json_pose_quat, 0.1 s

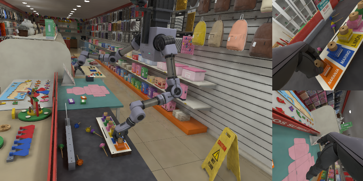R 541 -698 328, -35 -46 -82, 62 -77 16, 96, tips 15 -12 123, 26 105 124, 5 106 125, -16 106 122, -40 102 103. L 387 365 89, 0 1 -100, -92 39 0, 23, tips 16 -27 124, 22 -64 125, 5 -67 125, -12 -41 58, -27 -38 53. Base. Camera 734 1361 745, -38 -88 -28, -92 37 8
{"right": {"position": [0.541, -0.698, 0.328], "rotation": [0.170, 0.906, 0.295, -0.250], "gripper": 0.096, "thumb": [0.015, -0.012, 0.123], "index": [0.026, 0.105, 0.124], "middle": [0.005, 0.106, 0.125], "ring": [-0.016, 0.106, 0.122], "little": [-0.040, 0.102, 0.103]}, "left": {"position": [0.387, 0.365, 0.089], "rotation": [0.003, -0.552, 0.834, 0.003], "gripper": 0.023, "thumb": [0.016, -0.027, 0.124], "index": [0.022, -0.064, 0.125], "middle": [0.005, -0.067, 0.125], "ring": [-0.012, -0.041, 0.058], "little": [-0.027, -0.038, 0.053]}, "base": [0.000, 0.000, 0.000]}

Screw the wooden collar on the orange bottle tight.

{"right": {"position": [0.542, -0.698, 0.329]}, "left": {"position": [0.387, 0.366, 0.087], "rotation": [0.002, -0.361, 0.933, 0.001], "gripper": 0.008, "thumb": [0.017, -0.056, 0.113], "index": [0.021, -0.050, 0.120], "middle": [0.005, -0.050, 0.118], "ring": [-0.012, -0.042, 0.056], "little": [-0.027, -0.039, 0.051]}}
